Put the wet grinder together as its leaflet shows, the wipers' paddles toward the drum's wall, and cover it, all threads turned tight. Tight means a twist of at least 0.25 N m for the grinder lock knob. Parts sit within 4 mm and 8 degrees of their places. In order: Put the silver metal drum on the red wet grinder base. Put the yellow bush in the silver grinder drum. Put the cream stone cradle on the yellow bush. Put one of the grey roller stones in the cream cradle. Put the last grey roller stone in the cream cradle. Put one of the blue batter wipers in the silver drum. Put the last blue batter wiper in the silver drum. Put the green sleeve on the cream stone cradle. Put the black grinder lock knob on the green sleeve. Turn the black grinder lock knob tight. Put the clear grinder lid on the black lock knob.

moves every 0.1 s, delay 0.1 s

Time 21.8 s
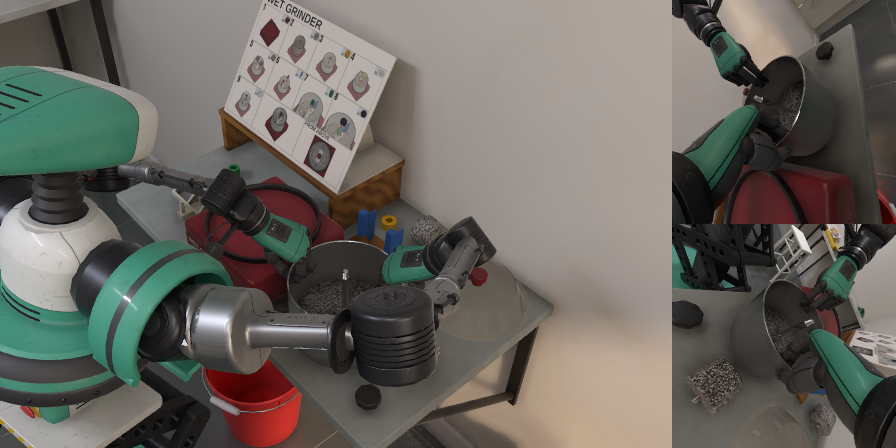C542 R525737464506598520404500528000t516543622i522553625m507554624r490540559l479540554e512661381 L475737480506598520404500528000t516459623i522447624m506447623r490460562l479461556e383709526

Ri497479490l500501498 Lr500500497l500499498
hold
R504499497r500501499 L496498501t505463477r500499497l500500498
R508499496 L492498502
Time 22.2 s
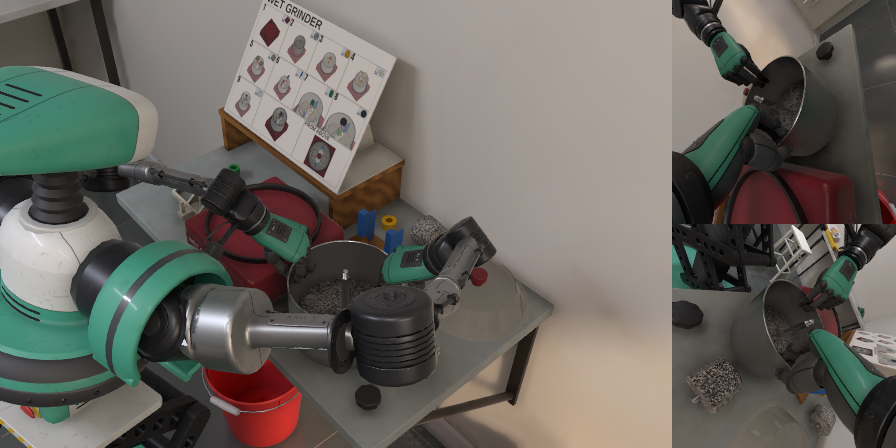C542 R525737464506598520404500528000t516543622i522554625m507555624r490541557l478541551e512661381 L475737480506598520404500528000t516458623i522447625m506447624r490460558l479460553e383709526

R513499495500500500500 L488499504
R516499493i496477488r499501499 L485499505t504467480i496524487m499521487r499499499l500499499
R516496493 L486496505t505469479i496526487m499522487
R514492493 L487493504
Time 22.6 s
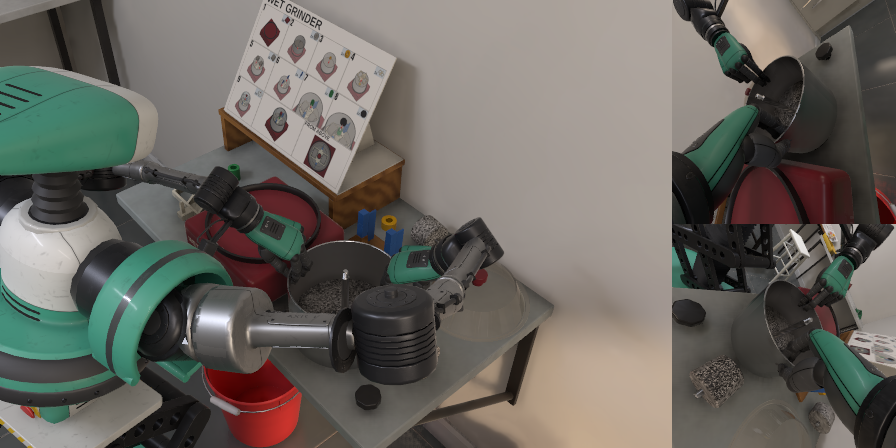C542 R527736463504598521404498528000t516551619i524562627m509563627r490542556l478542551e513661382 L472736480508598519404502529000t517448619i524437627m506437627r490459557l478459552e380709527

R513485495t504523484r500501500 L489485503t504476483m498529485r500498499l500499499
R511476496t503521486m495470484 L491477503
R509465497 L491467502t503480486m497533483e505482506
R508460497 L490462502e506479506
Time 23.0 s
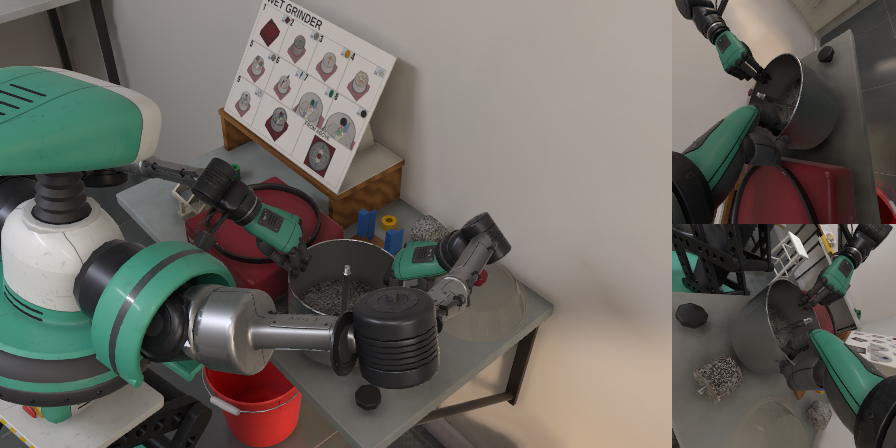C542 R528731462503598520404498528000t517555617i526566628m509566629r490543556l478542551e512661381 L472731481507598519404502529000t518443616i525432628m508432629r490457556l478458551e380708528

R508457497 L491459502
R508456497 L491458502
R505455498 L488458503
R500456499 L482458504
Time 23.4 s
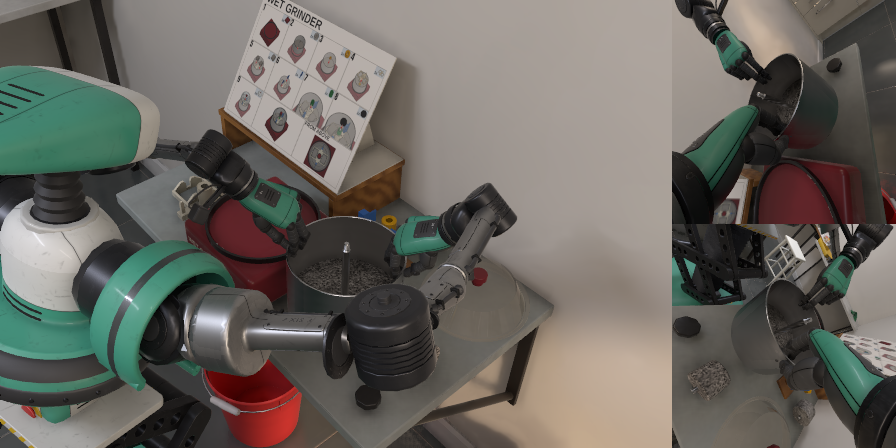C542 R528715462504598520404498528000t517555617i526566628m509567629r490543556l478542551e510657378 L471714481508598519404502529000t518443617i525432628m508432629r490457556l478458551e385699529

R491460502e494487496 L473462507
R481467504 L464468510
R472476506 L455478511m496534482
R466484507 L449486513
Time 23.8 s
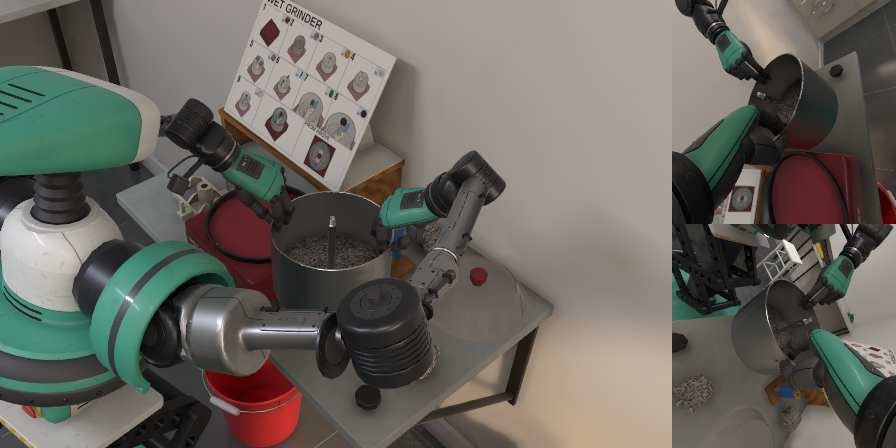C542 R520704464504598520404498528000t517556617i526566628m509567629r490543556l478542551e509654377 L464704483508598519404502529000t518443617i525432628m508432629r490457556l478458551e383695531

R464490509 L447493515
R465493513 L448495518
R468494519 L451496524
R472495524 L454497530
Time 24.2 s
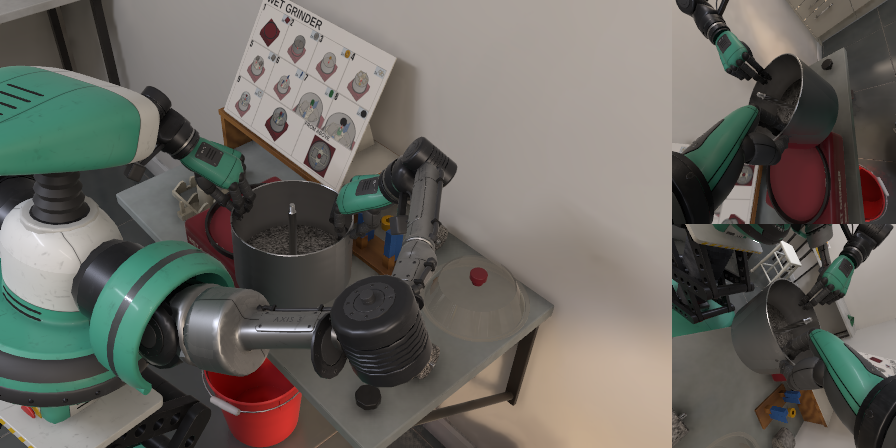C542 R501703471504598520404499528000t517556617i526567628m509567629r490543556l478542551e508650377 L445702490508598519404502529000t518443616i525432628m508432629r490457556l478458551e363697536

R478494531e502487527 L460497536
R484494536i492465485e505493533 L467497541e447496498
R492494540e506498537 L475497545
R497495541e505500539 L480496546
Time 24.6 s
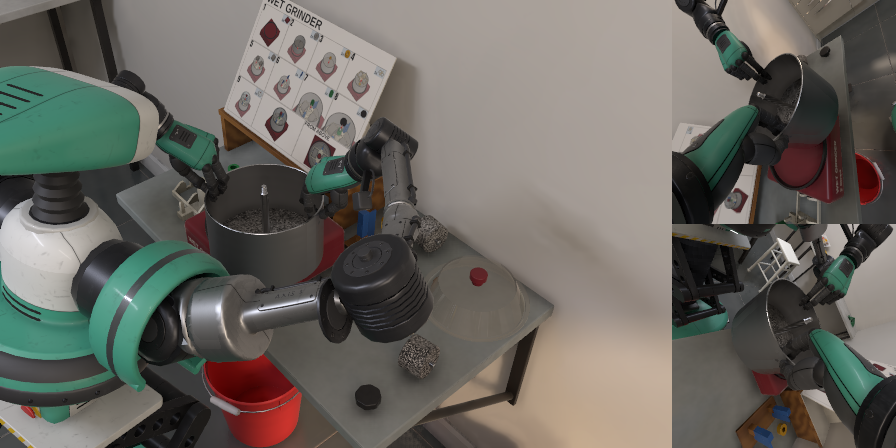C542 R491703486504598519404499528000t517556617i526567628m509567629r490543556l478542551e509646391 L434702505508598519404502529000t518443617i525432628m508431629r490457556l478458551e343698535

R500494539e505505537 L483496543
R501494535e504508533 L485495540501499502500
R503494528e503509527 L486495534
R504494522e501506521 L487495527
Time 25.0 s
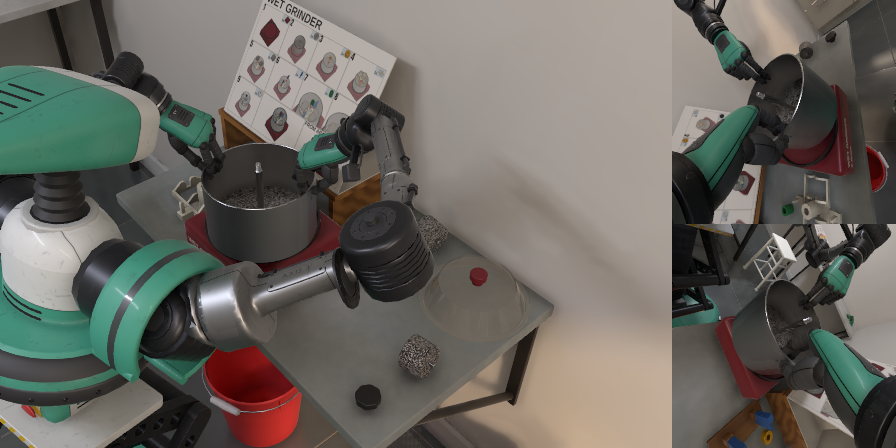C542 R488703500504598519404499528000t517556617i526567628m509567629r490543556l478542551e511648403 L431703518507598519404502529000t518443617i525432628m508432629r490457556l478458551e336698534

R506493514e500503514 L489495520
R507493508e499500508 L490495514
R508493503e500501503 L491494508
L491494505
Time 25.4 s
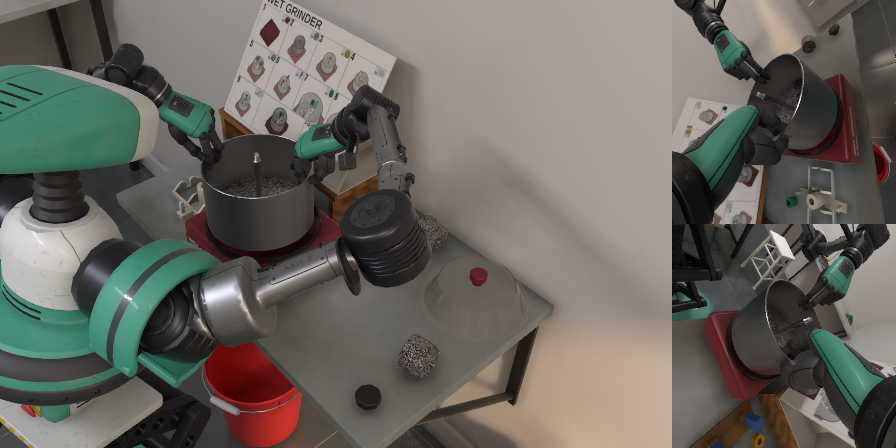C542 R487703507504598520404499528000t517556617i526567628m509567629r490543556l478542551e511650410 L430703525507598519404501529000t518443617i525432628m508432629r490457556l478458551e332697533

hold
hold
R509495498 L492497504
R509497499 L493499505
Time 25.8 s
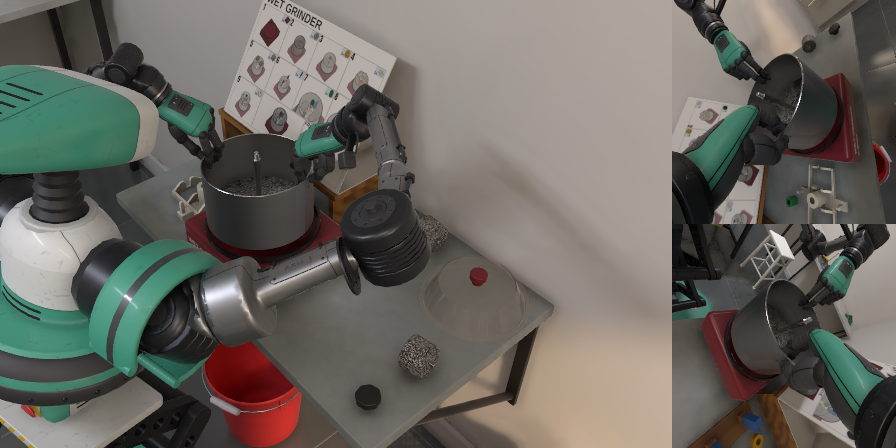C542 R487703507504598520404498528000t517556617i526567628m509567629r490543556l478542551e511650411 L430703525507598519404501529000t518443617i525432628m508432629r490457556l478458551e332697533

R509499500 L493500506
R510500501 L493501506
R509501500 L492502506
R509501499 L492503504
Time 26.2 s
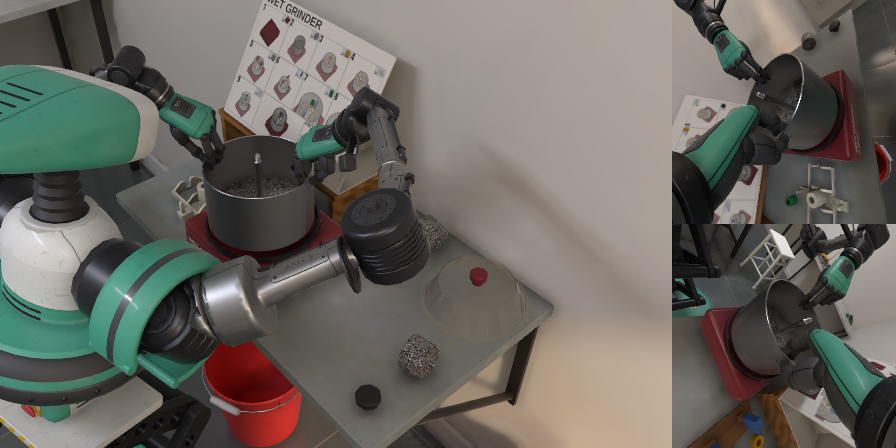C542 R487706509504598520404498528000t517556617i526567628m509567629r490543556l478542551e511651412 L430705527507598519404501529000t518443617i525432628m508432629r490457556l478458551e331697532

R509502498 L492503503
R509503497 L492504502
R509503497 L492504503
R509503497 L493504502
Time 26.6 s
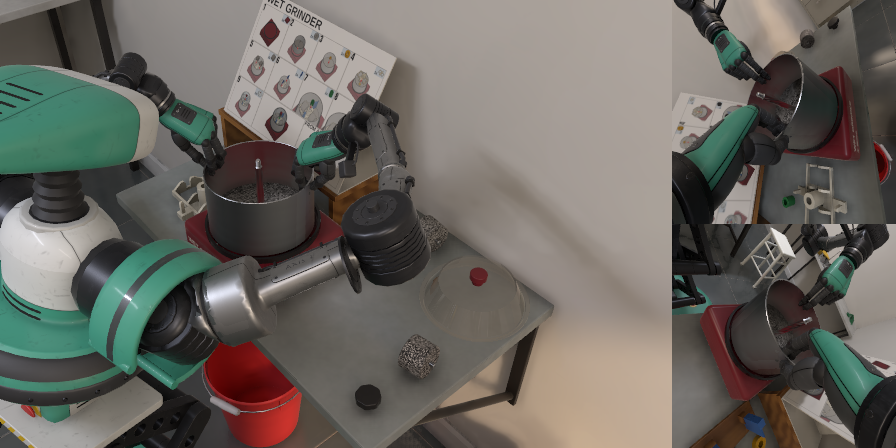C542 R487710509504598520404498528000t517556617i526567628m509567629r490543556l478542551e511653413 L430709527507598519404501529000t518443617i525432628m508432629r490457556l478458551e330699531

R508502497 L494504502
R506501498 L496503502
R501501500 L500502501
R496501502 L505502499
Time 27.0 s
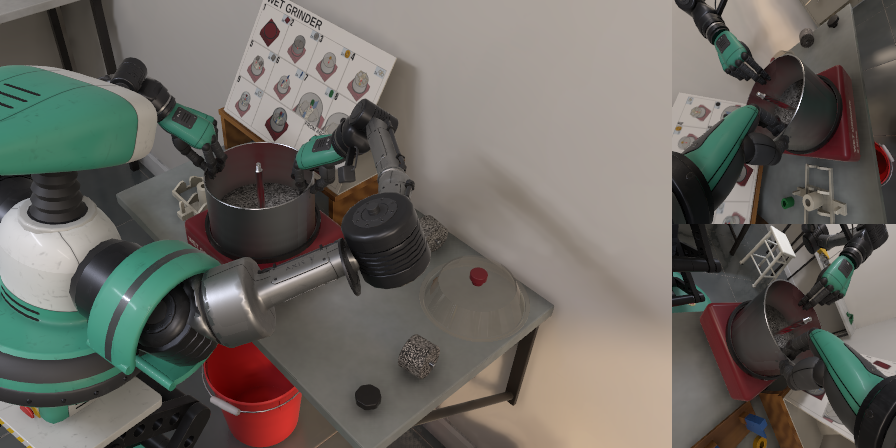C542 R487711509504598521404498528000t517555617i526565628m508566628r490543556l478542551e511653413 L430710527508598520404502529000t518444617i524433628m508433628r490457556l478458551e329699531

R493501503 L508502499t503478485m497531484
R492500503t505525482i494472487m497474486 L509502499t504474482i495529488m498526486
R494500503t506530479i494476489m497479488 L507501499
Lt504468478i496522490m499519489
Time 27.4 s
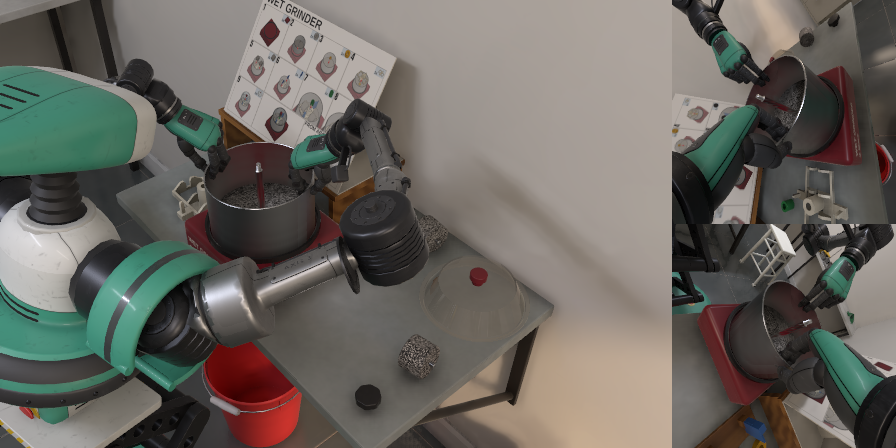C542 R484711509505598521404499528000t515546621i523556626m507557626r490543556l478542551e511653414 L433711526506598520404500529000t517454621i524443626m505443626r490457556l478458551e333700532

R497500502t506532479i496480491m498482490
L503500501500500500500t504465476m500517490
Rt506534477
R502500502 L499500503
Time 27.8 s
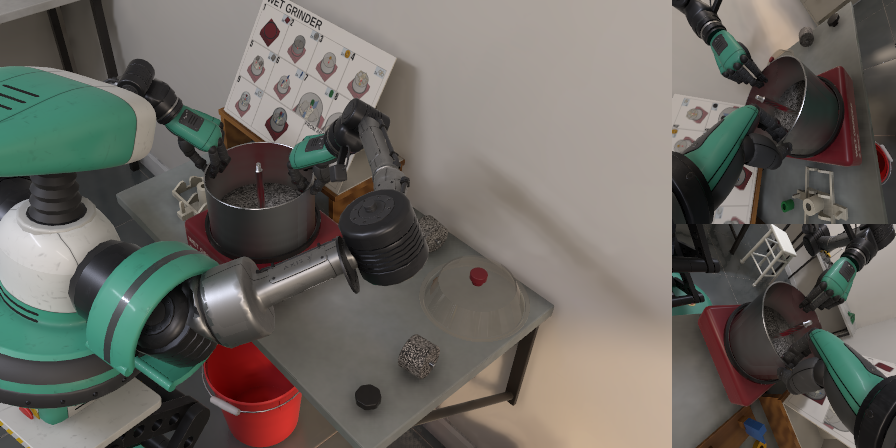C542 R484711509505598520404499528000t514544621i517555625m501556625r490543556l478542551e511652414 L433711526506598520404500529000t517455621i521444626m509444625r490457556l478458551e334700532

R507500501t507534477i503480491 L495500504m496515492
R512500500t507536476 L490500505t505463473
R515500498 L487500506
R516498498t507529482i499474488m504477487 L487498506t504472482i497528487m495524487
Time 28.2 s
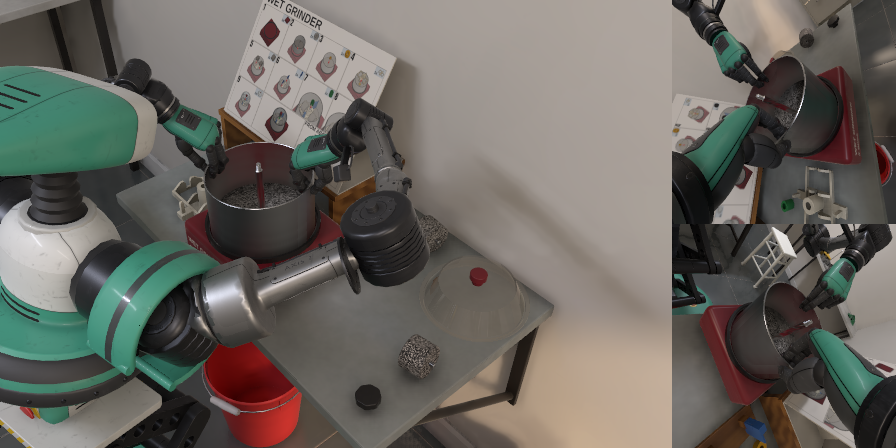C542 R485711509504598520404499527000t514549620i519559626m500560626r490543556l478542551e511653414 L432711526508598520404501529000t517449619i522438627m510439626r490457556l478458551e332700532

R515496498 L489497506
R513494498 L490494506t503479485i496534485m495530484
R511492496t503522484i493468485m498471483 L491491505
R510490496 L491490504
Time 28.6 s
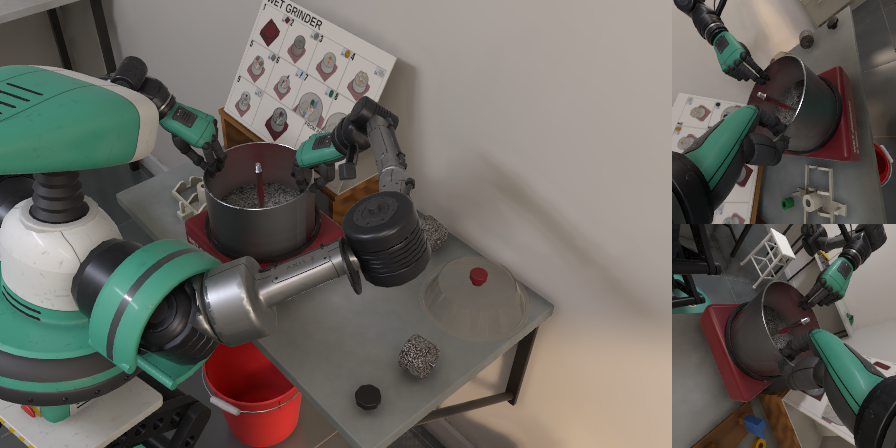C542 R487710509503598520404498527000t518555618i526565628m509566628r490543556l478542551e511653413 L430710527508598519404502530000t518444617i524433628m509433628r490457556l478458551e329699531

R510490496t502520485i492467485m497469483 L492490502
R510492495 L492493501t503480486
R511496495 L492496501
R511499496 L492500502
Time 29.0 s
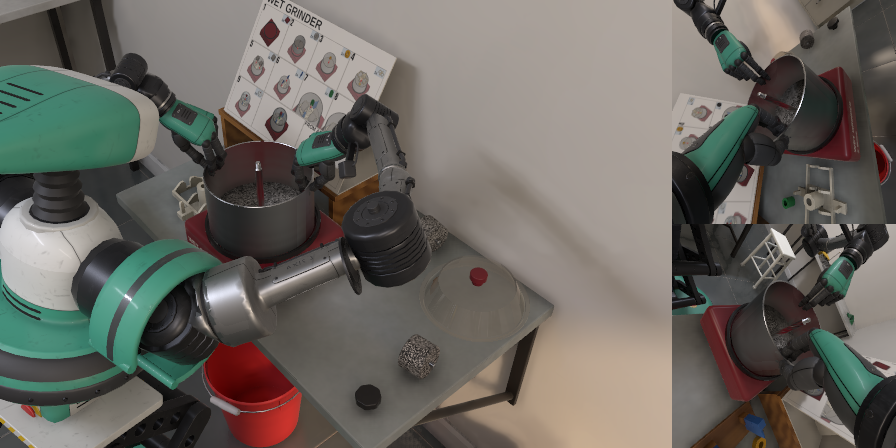C542 R487709509504598520404498527000t517555617i525566628m506566629r490543556l478542551e511653413 L430709527507598519404501529000t518444617i524433628m509433628r490457556l478458551e330699531

R510501497t503520486 L492503502
R509502497 L493503502
R507504498 L495503501
R503504499 L500503500
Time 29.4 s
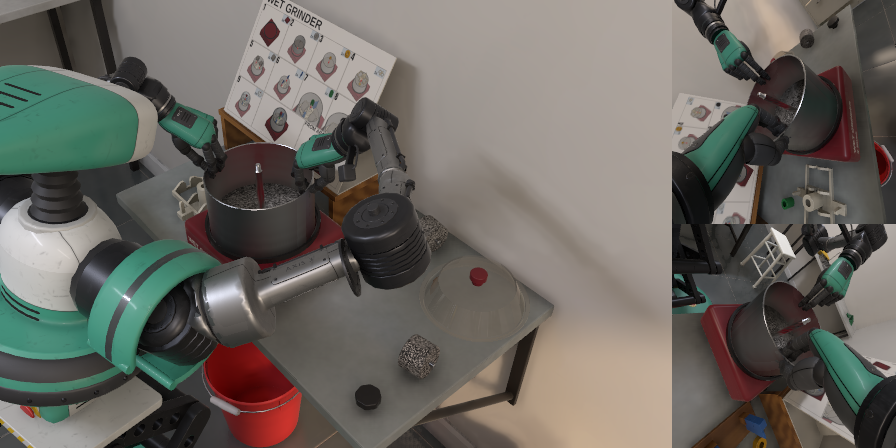C542 R486710509504598521404498527000t517555617i525565628m506566628r490543556l478542551e511653413 L431710527508598520404502529000t517444617i524434628m508434628r490457556l478458551e330699531

R498504501 L505503498
R494504502m499471484 L509503498
R493503503t504525483i494472488m499474486 L510503498t504474481i495529487m497526486
R495502503t505529480i495476489m499478488 L507502498i496524489m498521488
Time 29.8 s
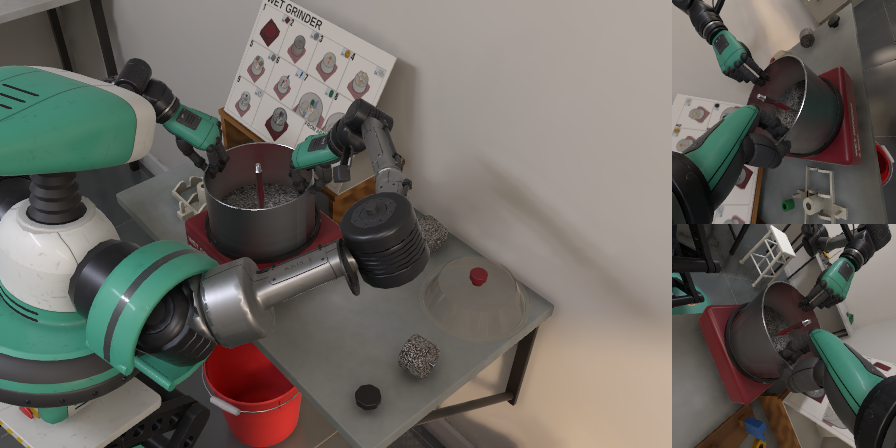C542 R485710509505598521404499528000t516548620i524558626m506559626r490543556l478542551e511653413 L433711526507598520404501529000t517453621i523443626m507442626r490457556l478458551e333700532

hold
Ri494480490m498482489 Lt505465477i495519491m499516491
hold
Rt504525485i495485493m497486493 Lt504472484i495514494m501512494
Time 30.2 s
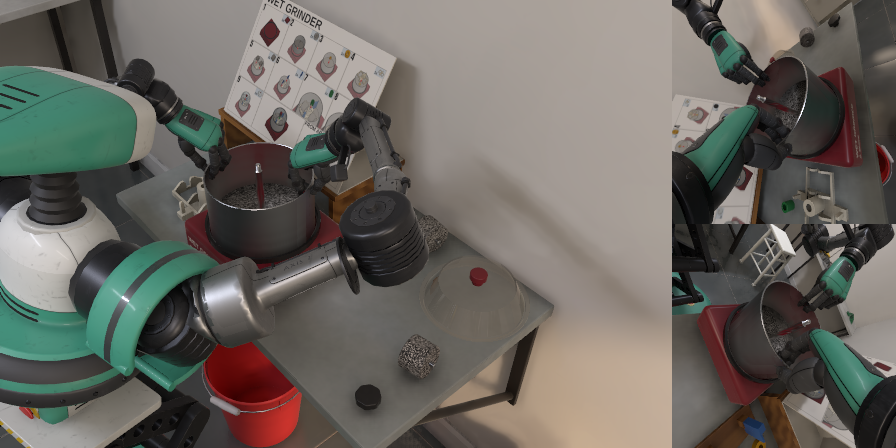C542 R484710510505598521404499529000t518545621i528555626m509556625r490543556l478542551e511653414 L433710526506598520404500528000t517457622i528446625m505445625r490457556l478458551e334701532

Rt500510496i495494498m498495498 L502501500t500489496i495505498m500504498
R498501499t499501499i498501500m499501500 Lt499500500i498499500m499499500
Rt500500499i499502500m501502500 Lt500501500i500499500m498498500
Rt500500499i500503500m500503500 Lt500500499i500498500m499498500
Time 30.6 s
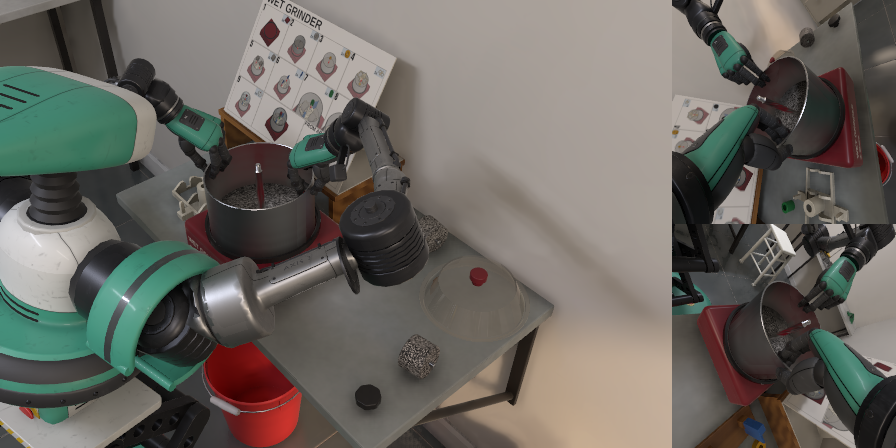C542 R484711509505598521404499529000t516542621i525557626m508558625r490543556l478542551e511652414 L434711526506598520404500528001t516460623i524444625m505444625r490457556l478458551e335701532

Rt500500499i500503500m500503500 L501500500t500500499i500497500m500497500
Rt500495501i500507500m500505500r500499501l500499501 Lt499504500i500493500m500494500r500501501l500501501
Rt499488502i499507500m499506500r500498504l500498504 Lt499510501i500492500m501493500r500501502l501503503
R500499500t499486503r500499503l500499503 L500498500t499512501r500502506l501503504
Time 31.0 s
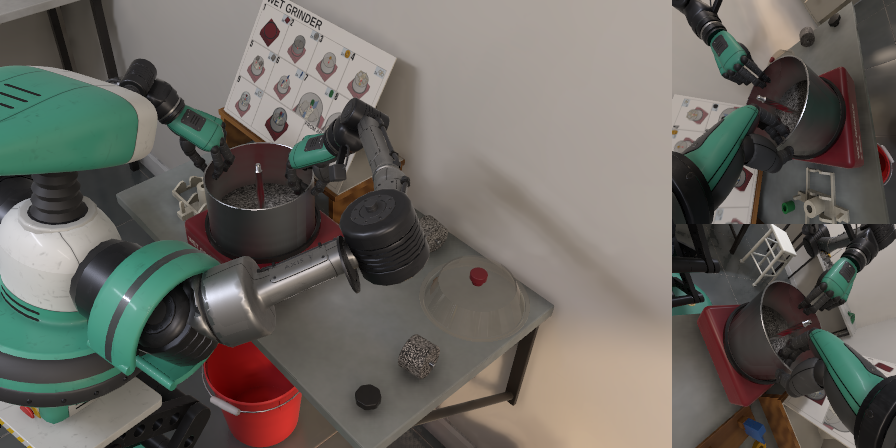C542 R484711509506598520404500528008t516539622i525562626m508562625r490542557l478541552e511652414 L434711526506598520404500528009t516463623i524439625m504439625r490457556l478459551e335701532

R500495500t499492502r500499506l501498503 L500493500t499507501m501497500r500501504l501501505
R500491500t500497501r500499505l501499504 L500485499r500501507l500500503
R500484500r500499505 L500478499r500501505l500500502
R500480500r500500502l500501503 L498475500r500501503l500500502
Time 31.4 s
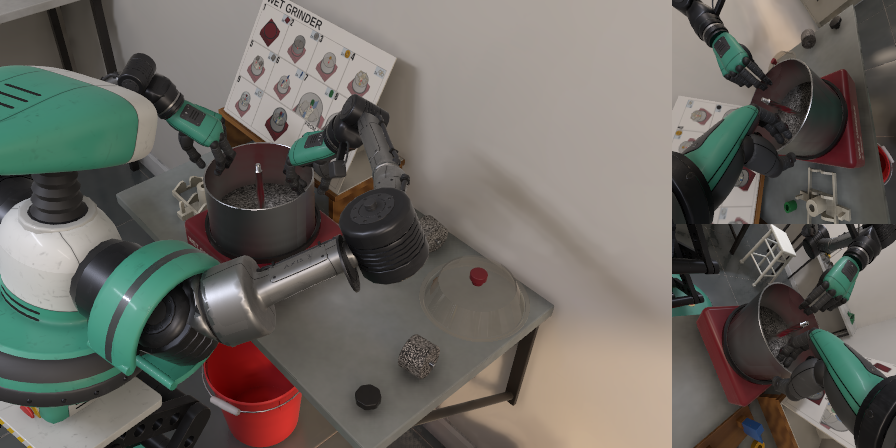C542 R484708510506598520404500528022t515528624i524566626m507566625r490540564l478539557e511652414 L434707526506598520404500528022t515472624i524435625m506435625r490459563l478461556e336700533

R500481500r500500502l500500502e499497498 L489479501498498500500m501500501r500500501
R499486500r500500501e501503501 L478484503495496500500r500500501l501500502
R500492499 L463491506491492499500
L453496508488490498500
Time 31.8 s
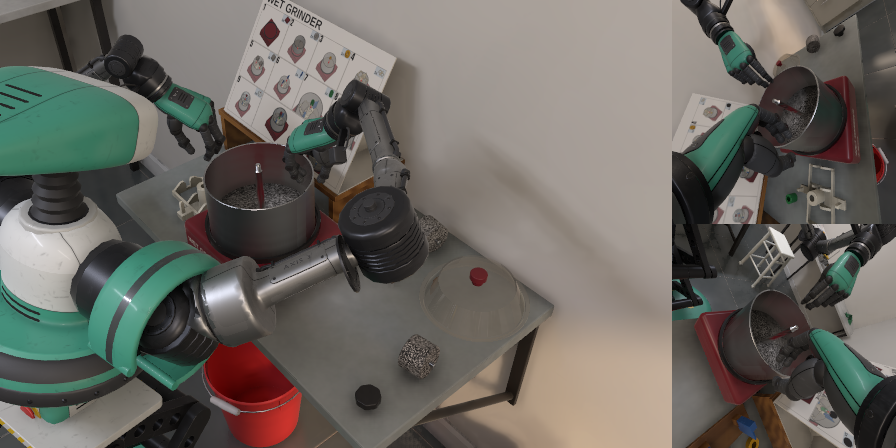C542 R484702510505598520404499528022t515528624i524566626m507566625r490540566l478539560e510651414 L428699526506599516403502525022t515472624i524435625m506435626r490460566l479461559e335697534

R499499500 L454500506488489498500e437479472
L461502505489490498500e441469468
L467504504489492499500e444451463
L472505503490493499500e452428456
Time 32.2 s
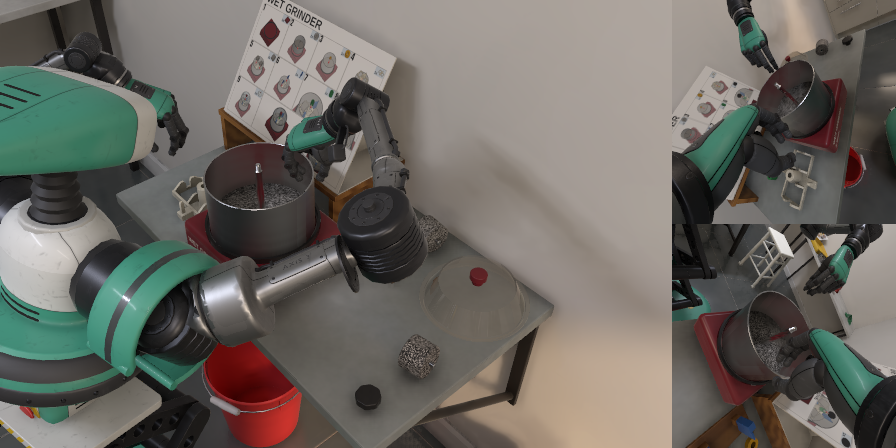C542 R483701510506598520404500528022t515528624i524566626m507566625r490540566l478539560e511651413 L409699528508600499401508508022t515472624i524435625m507435626r490460566l479461559e305683520

L475504503492493498500e464426453
L477504503493493498500
L476503504493493497500
R500500500 L468508505490492496500
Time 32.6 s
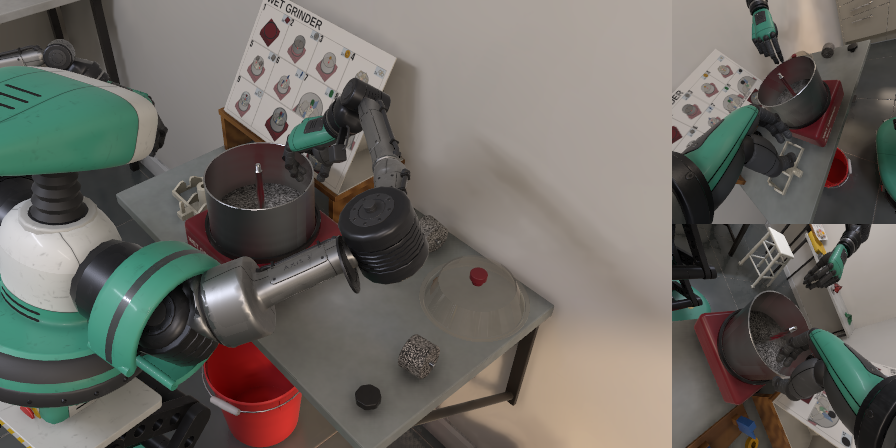C542 R484701509505598520404499528022t515528624i524566626m507566625r490540566l478539560e511651413 L400701529511599490401511498022t515472624i524435625m507435626r490460566l479461559e294660502

L459511506488489494500
L453514506487487494500
L452517505488488494500e485508460
L459520505490491495500e487519471
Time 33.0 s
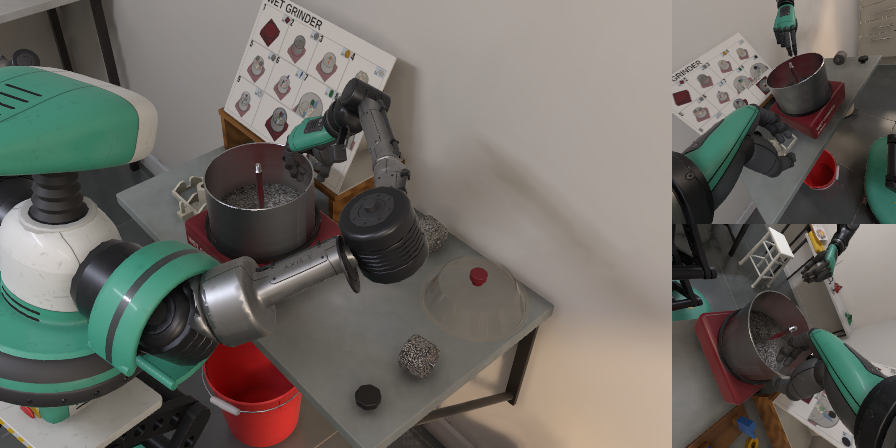C542 R484701510505598520404499528022t515528624i524566626m507566625r490540566l478539560e511651413 L384705531522595478403517481022t515472624i524435625m507435626r490460566l479461559e289655488

L469521504492493496500e490519480
L480519502494495498500e495513489
L489514501497497499500e497509495
L495508500
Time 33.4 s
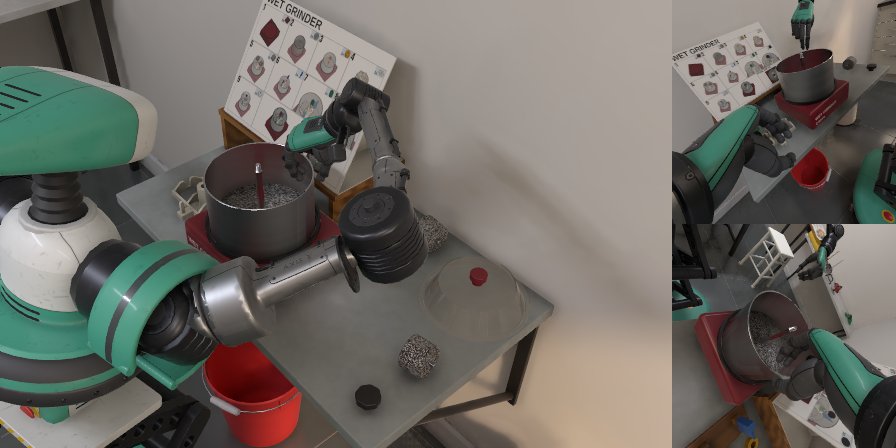C542 R484701510506598520404500528022t515528624i524566626m507566625r490540566l478539560e511651413 L373714532530591471407521469022t515472624i524435625m507435626r490460566l479461559e284662477

L499503500500500500500
hold
hold
hold
R501499499
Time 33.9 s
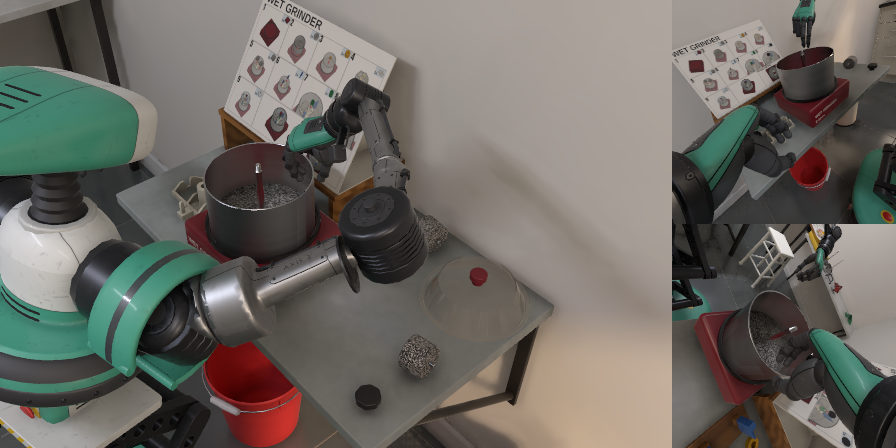C542 R484701510506598520404500528022t515528624i524566626m507566625r490540566l478539560e511651413 L372715532530591471407521469022t515472624i524435625m507435626r490460566l479461559e284663477

R505498497499502499500
R511496494498505498500
R518494489497508497500
R524492485496511496500
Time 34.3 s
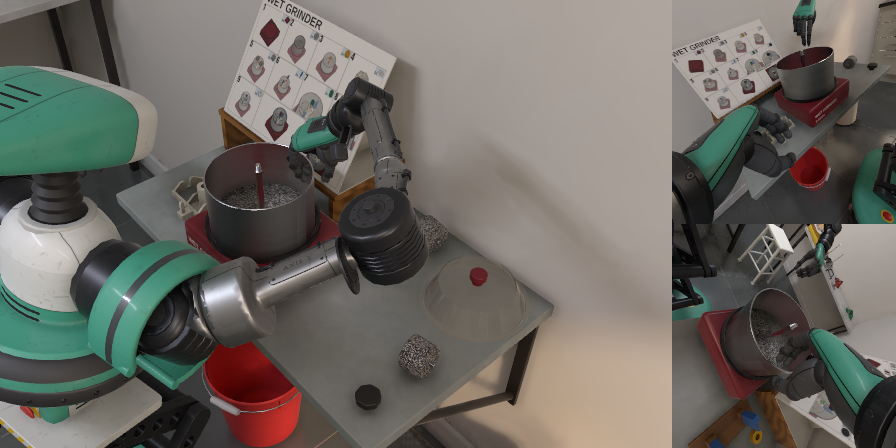C542 R488700507509598517406503534022t515528624i524566626m507566625r490540566l478539560e511650411 L372715532530591471407521469022t515472624i524435625m507435626r490460566l479461559e284663478

R530490480495514495500e498490478
R534488476495517495500e497488474
R538486471495520496500e497491469
R540485467495523497500e496492465
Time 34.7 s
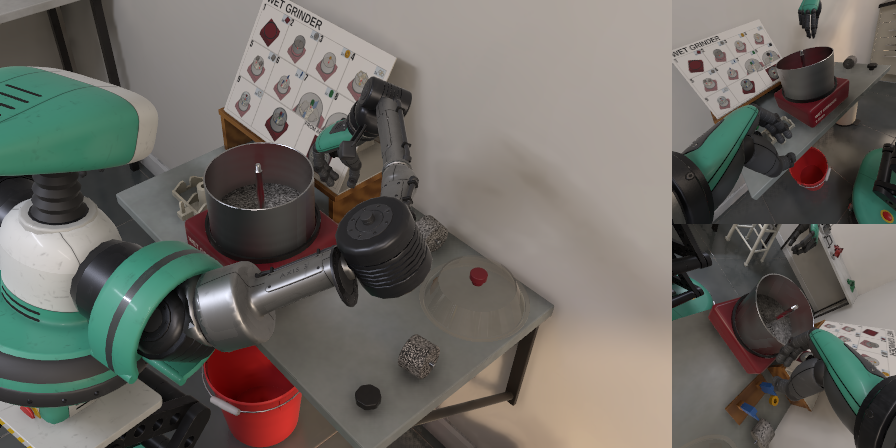C542 R502695497518598508417511555022t515528624i524566626m507566625r490540566l478539560e510646400 L372714532530591471407521469022t515472624i524435625m507435626r490460566l479461559e284663477

R540486462495526497500e495495463
R539485460496528498500e494498461
R536487457496529500500e494503460
R533489456497529502500e494508460
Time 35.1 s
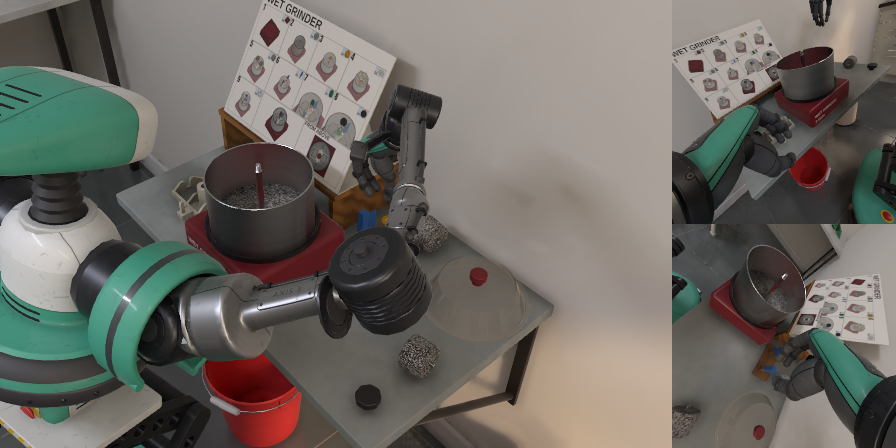C542 R518690481520598495444516581022t515528624i524566626m507566625r490540566l478539560e508646384 L372715532530591471407521469022t515472624i524435625m507435626r490460566l479461559e284663478

R529491457498530504500e493512461
R524496459499530506500e494517465
R518500464500529508500e494521467
R513503470501528509500e496526472
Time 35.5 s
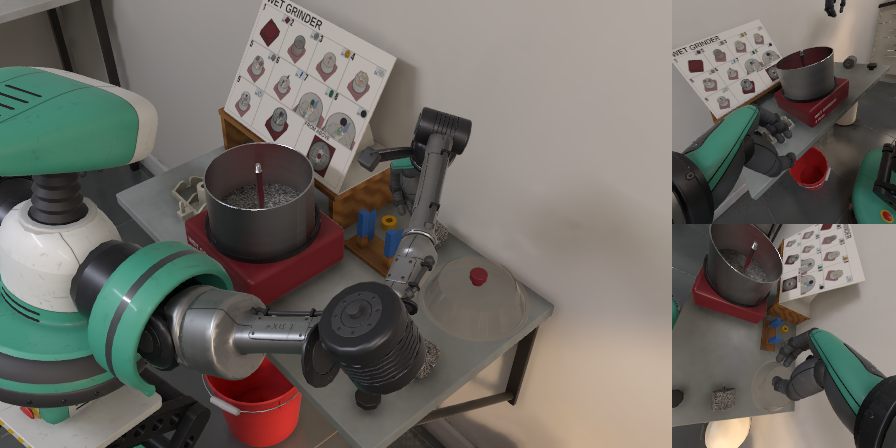C542 R528688464508599488480513597022t515528624i524566626m507566625r490540566l478539560e505653369 L372715532530591471407521469022t515472624i524435625m507435626r490460566l479461559e284663478

R507506477502526510500e498529478
R502507485502524511500e500532484
R498508492502522511500e501531490
R494509499502519511500e503529497
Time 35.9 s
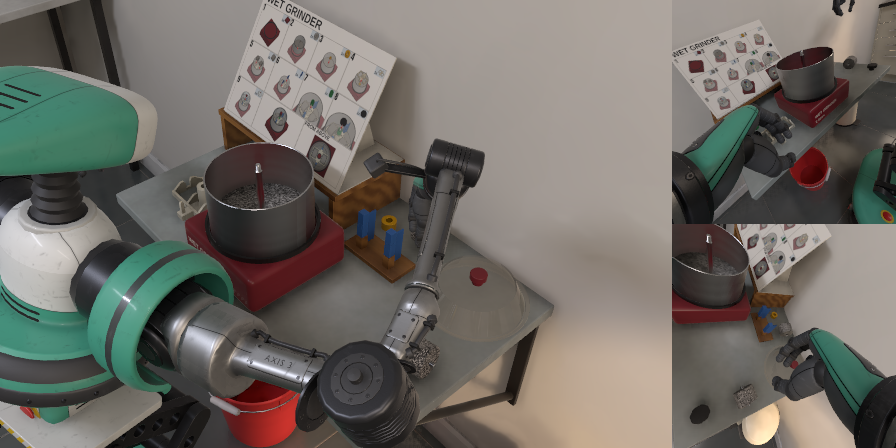C542 R529690457491599492510509599022t515528624i524566626m507566625r490540566l478539560e505663362 L372715532530591471407521469022t515472624i524435625m507435626r490460566l479461559e284663478

R491506506503516511500e504528501
R488505510503514510500e505526505
R486504513502512509500e506524509 Le500499500
R485502516502510508500e507521513
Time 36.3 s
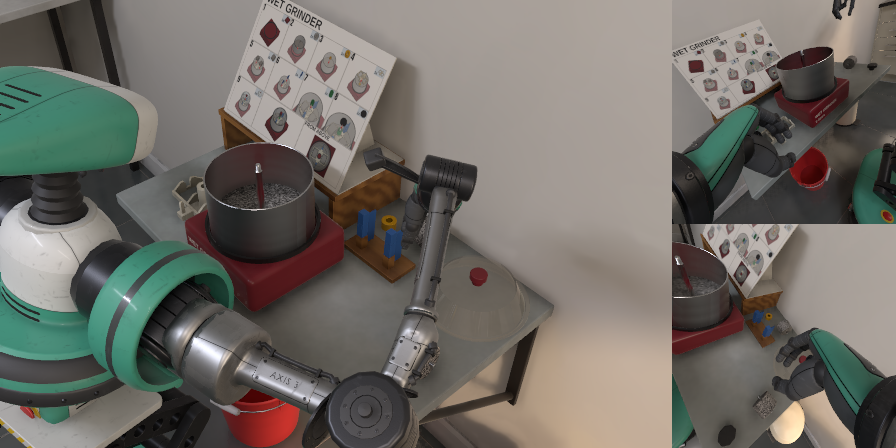C542 R524693461474597501533508594022t515528624i524566626m507566625r490540566l478539560e507678363 L372715532530591471407521469022t515472624i524435625m507435626r490460566l479461559e284663478

R485499518502508506500e507518514
R485499517502507505500e506515513
R486497516502505504500e506513514
R487497514501504504500e505509512
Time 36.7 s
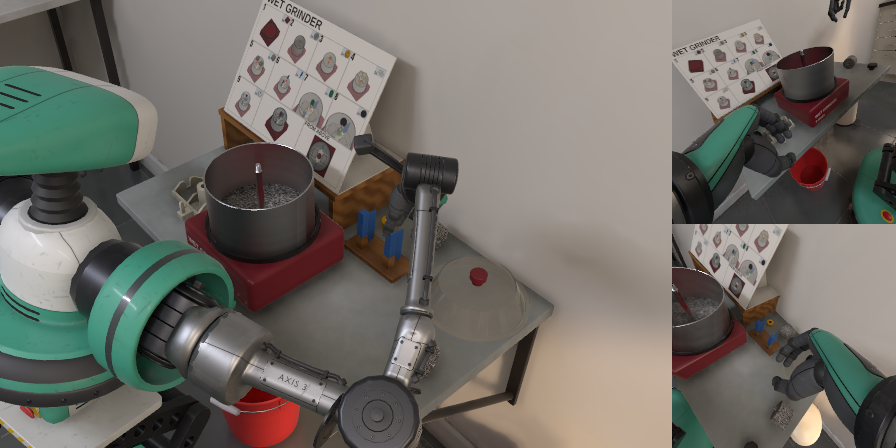C542 R517693468467594506541509591022t515528624i524566626m507566625r490540566l478539560e510684369 L372715532530591471407521469022t515472624i524435625m507435626r490460566l479461559e284663478

R490496512501503503500
R492497508501502502500
R495499505
R497499502500501500500
